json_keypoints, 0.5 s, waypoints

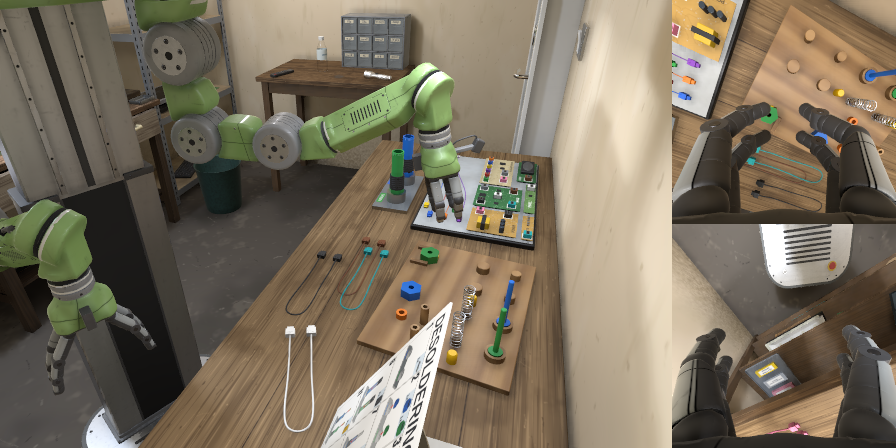R 272 -146 842, 0 0 -100, 9 100 0, 126, tips 18 -74 147, 18 74 147, -18 74 147, -18 -74 147. L 509 500 959, 17 15 -97, 73 -68 2, 31, tips 19 24 146, 18 -23 147, -18 -23 147, -18 23 146. Base. Camera 959 -232 1427, -63 58 -51, 69 72 -3
{"right": {"points": [272.4, -145.7, 961.5, 266.1, -218.4, 841.5, 278.6, -72.9, 841.6], "thumb": [18.4, -73.8, 146.7], "index": [18.4, 73.7, 146.7], "middle": [-18.4, 73.7, 146.7], "ring": [-18.4, -73.6, 146.7]}, "left": {"points": [489.1, 482.4, 1076.5, 527.6, 483.0, 960.0, 490.3, 517.5, 958.9], "thumb": [18.6, 23.7, 146.4], "index": [18.4, -23.1, 146.7], "middle": [-18.4, -23.3, 146.6], "ring": [-18.4, 22.9, 146.4]}, "base": [0.0, 0.0, 0.000]}

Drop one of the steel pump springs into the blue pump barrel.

{"right": {"points": [272.5, -146.2, 961.4, 266.2, -218.9, 841.3, 278.7, -73.3, 841.5]}, "left": {"points": [617.6, 385.5, 1029.3, 666.2, 386.4, 916.6, 637.9, 429.5, 916.5], "thumb": [18.6, 23.8, 146.3], "index": [18.4, -23.9, 146.4], "middle": [-18.4, -23.1, 146.3], "ring": [-18.4, 23.3, 146.5]}, "base": [-0.1, 0.1, 0.000]}
